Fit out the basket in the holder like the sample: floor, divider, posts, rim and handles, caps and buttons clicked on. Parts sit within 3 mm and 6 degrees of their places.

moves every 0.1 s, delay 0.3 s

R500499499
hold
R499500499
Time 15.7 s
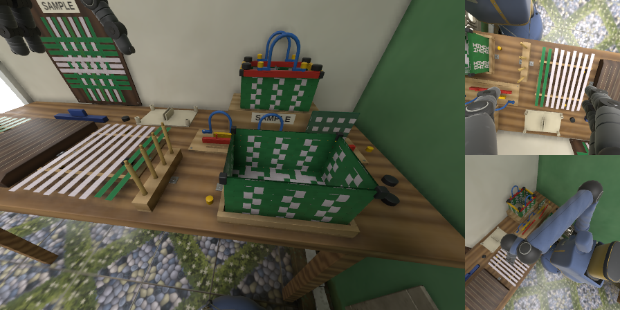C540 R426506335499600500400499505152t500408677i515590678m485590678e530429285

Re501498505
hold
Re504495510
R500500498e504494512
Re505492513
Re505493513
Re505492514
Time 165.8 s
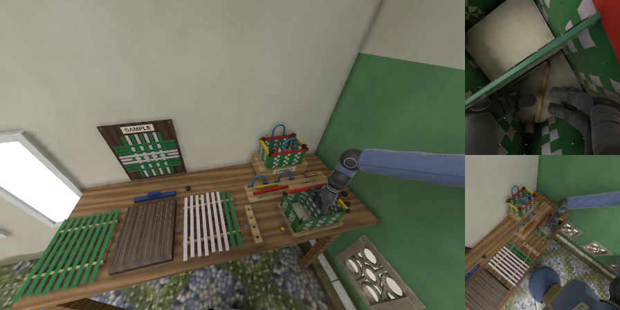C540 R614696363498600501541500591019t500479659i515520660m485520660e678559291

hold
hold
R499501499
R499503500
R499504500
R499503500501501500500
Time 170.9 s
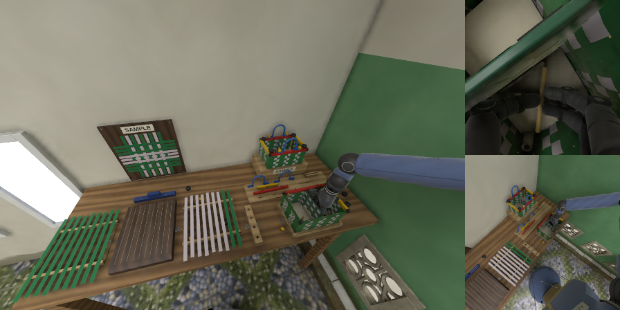C540 R614700364498600502545500589003t500486658i515512660m485510659e678561292

R499489499499498500500t500505498
R500489499499497500500m500495498
R500489498500495500500
R500490497500494500500
R500493497
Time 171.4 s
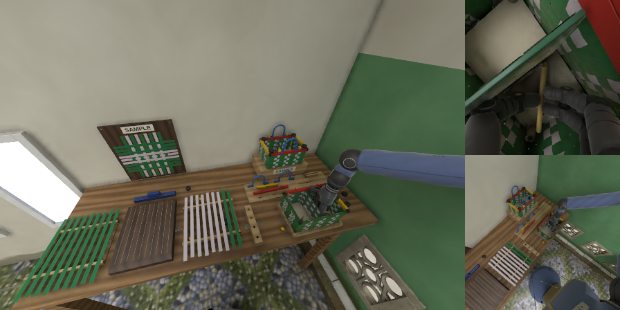C540 R614695364497600501546500589002t500486659i515511660m485510660e678560291

R499496499500498500500
hold
hold
R499494499
R500489499
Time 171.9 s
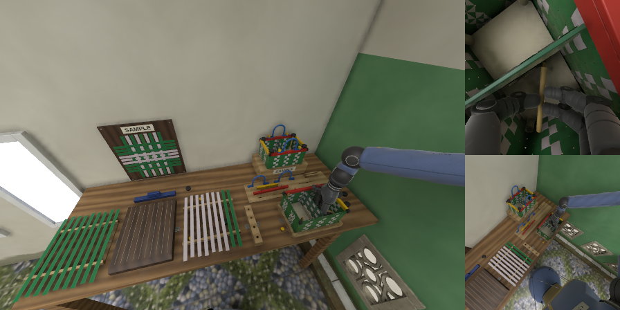C540 R614692364497600501540500592002t500486659i515511661m485510660e679559290

R500487499500499499500
R499487499e501493499
R498486500500501500500
R499485500500503500500
R499485499500505500500
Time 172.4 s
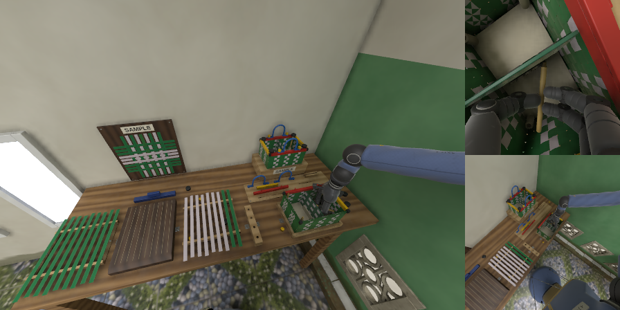C540 R615689364498600501539500592002t500486659i515511661m485510660e679558289

R498484499500507500500
R498483500500507500500
R499482500500507500500
R500480499500506499500
R500478499500504499500
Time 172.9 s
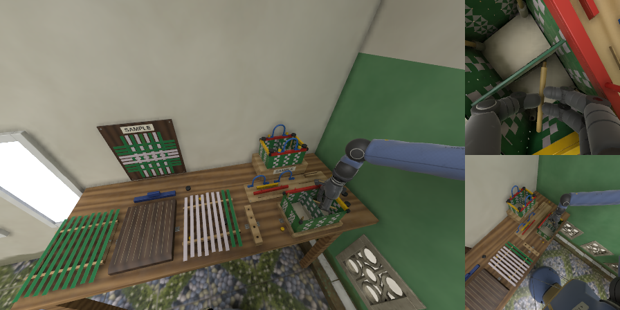C540 R614681364497600501546500589002t500486659i515511661m485510660e680554287

R499474499500503500500e502490495
R499472499
R499471499
R499472499
R498475500
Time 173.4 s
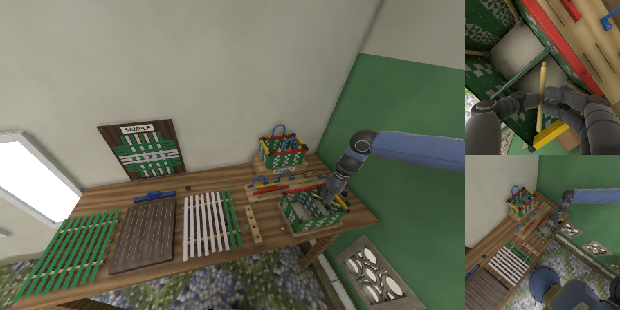C540 R614672364498600502553500585002t500486659i515511661m485510660e681552285

R498480499
R498489499
R498495499
hold
hold
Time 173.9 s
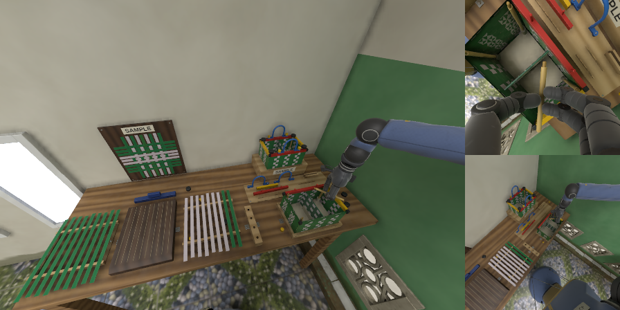C540 R614660364498600502554500584002t500486659i515511661m485510660e682548282

R487497503501498502500
R474495507503495504500
R462494511505492507500
R455493512506491509500e498502505
R451492511506490511500e499502504
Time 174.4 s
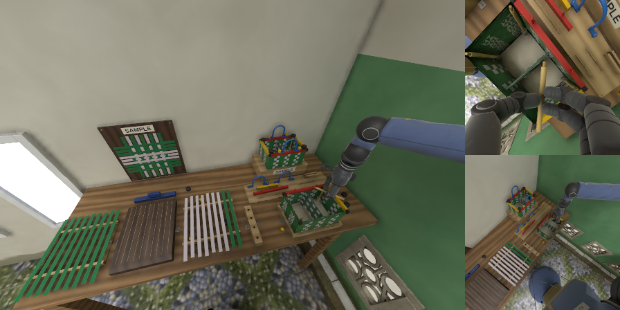C540 R612659364497600502553500585002t500486659i515511661m485510660e682548283

R448491509506490513500e500505502
R447491507505491515500e499507502
R447493504505492516500e501509499
R447493501505492517500
R449493497504493518500
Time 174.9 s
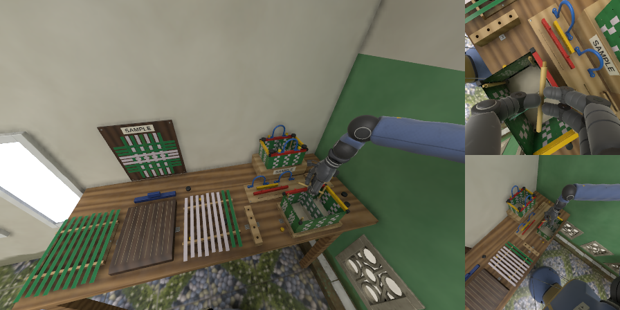C540 R590656371480598510539499592002t500486659i515511661m485510660e680549288

R459496493502495517500
R470498491501496515500
R475499490501497514500
R476499490502497513500e506509488
R478501486501498513500
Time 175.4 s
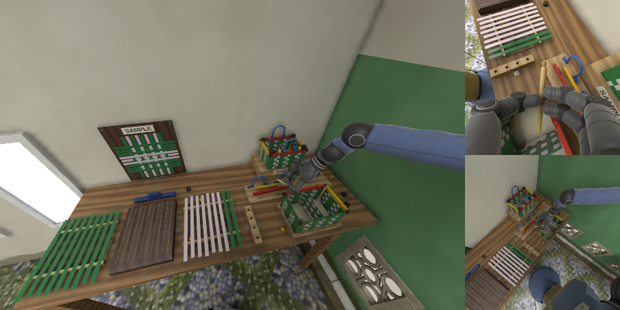C540 R563653371453588511526502596002t500486659i515511661m485510660e680554289

R480502483501498514500
R482504480501498514500
R483503480501499514500
R485504478501500513500
R487505476501499512500
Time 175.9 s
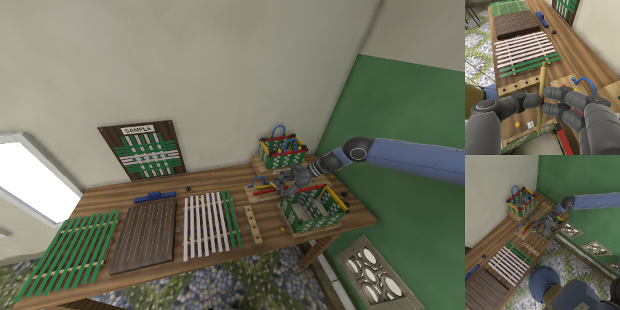C540 R550654365432573510520505598002t500486659i515511661m485510660e683561282

R489506475501499511500
R490507474501500512500
R487508464502501514500
R485510454503502517500e508513468
R483510449504503519500
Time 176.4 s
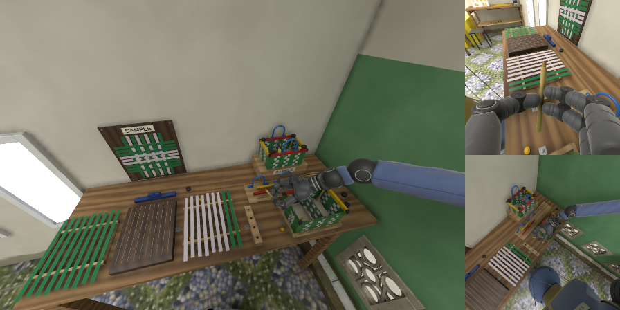C540 R543656354419557510517507598002t500486659i515511661m485510660e686568272

R483510451505504519500
R485511464506504516500
R487511478506505513500
R488511486505505511500
R489512487505505511500
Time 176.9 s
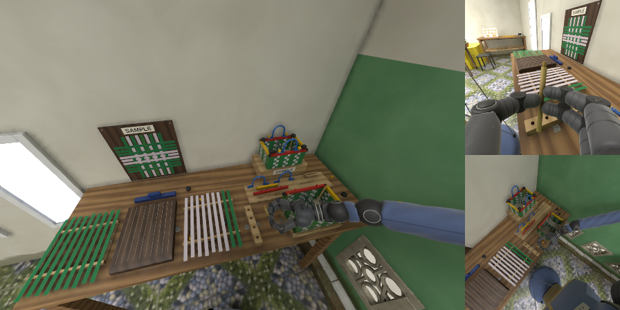C540 R535661334407533516519506598002t500486659i515511661m485510660e688574261

R488518494506506512500
R487525503507507513500e485540522
R488524507506505510500
R491519507504503507500
R495514504
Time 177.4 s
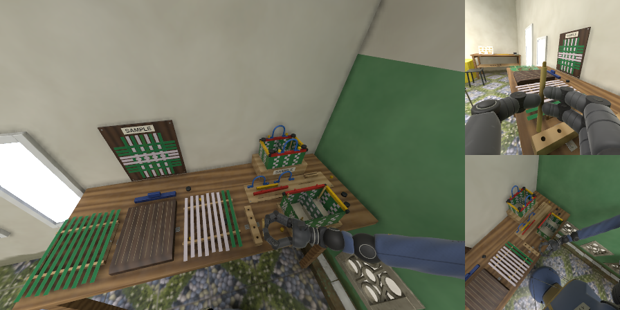C540 R529667327404511526526501596002t500486659i515511661m485510660e686586262

R497511501501501501500
R499506499
R499502499500501500500
hold
hold
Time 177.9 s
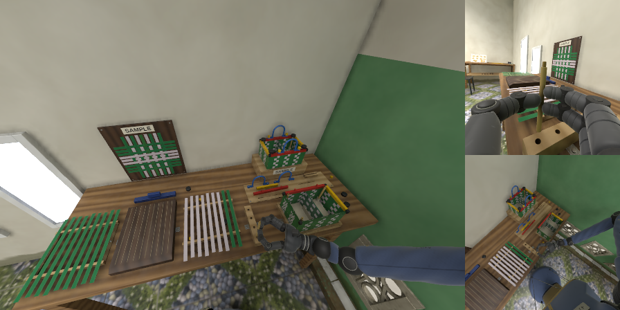C540 R526678330405499531531498595002t500486659i515511661m485510660e680600270

hold
hold
R500501499
R501503499
R501504499
R501504499
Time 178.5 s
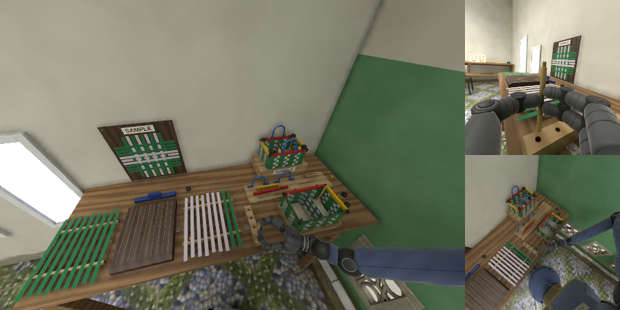C540 R526678330405499532532498595002t500486659i515511661m485510660e680600269

hold
hold
hold
hold
hold
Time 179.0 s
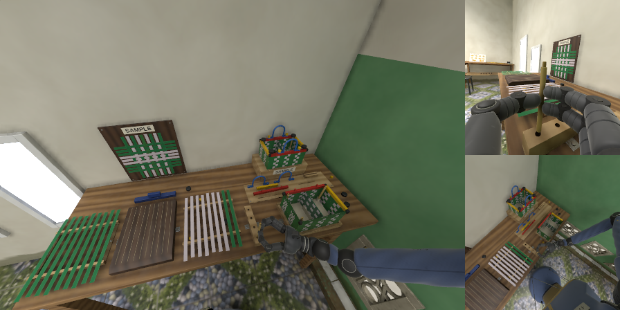C540 R527680330405498532532498595002t500486659i515511661m485510660e680601269

R499500499
R499502498i500496497m500495497
R499502498
R499502499
hold
R498501499
R498501499
R499501499
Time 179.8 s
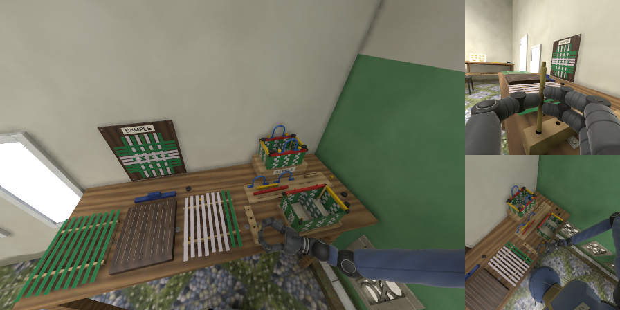C540 R527681330405498532532498595002t500486659i515510660m485510660e679602270

R499502499
R499503499
R499503499
R499503499
R499503500
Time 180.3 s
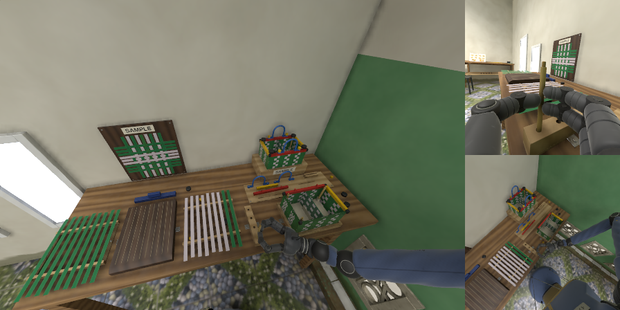C540 R527683329405499532532498595002t500486659i515510660m485510660e679603270

R499503500
R499498499
hold
hold
hold
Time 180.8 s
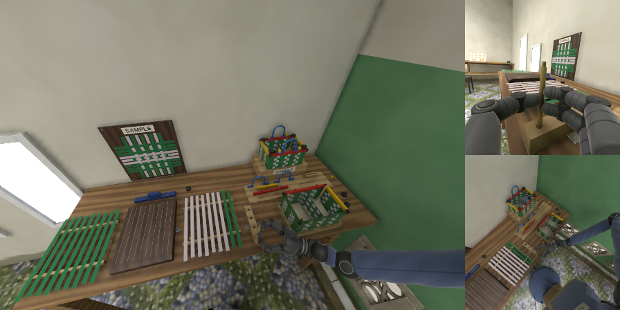C540 R527684329405499532532498595002t500486659i515511660m485510660e678604270

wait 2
R499498499
R499496499
R499495500
R499495499
R499499499
hold
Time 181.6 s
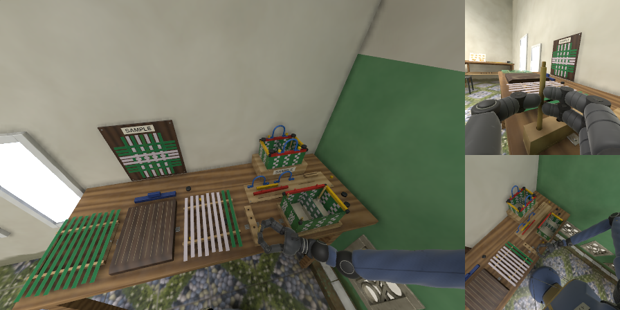C540 R527683329405499532532498595002t500486659i515511660m485510660e679603270

hold
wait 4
R499498499
R499496499
R499495499
R499495499
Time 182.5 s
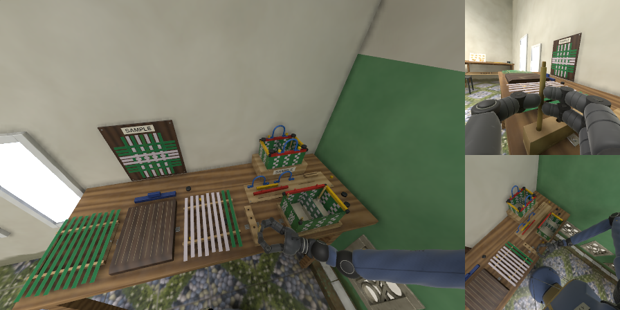C540 R527683330405499532532498595002t500486659i515511660m485510660e679603270

R498496500
R497498500
hold
R498500499
R499499499
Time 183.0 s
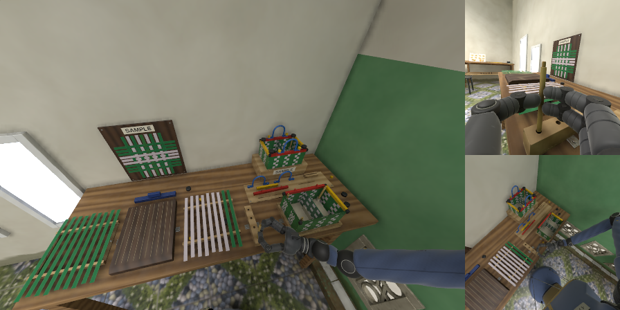C540 R527682330405499532532498595002t500486659i515511660m485510660e679602269

Ri500497499
hold
hold
hold
hold
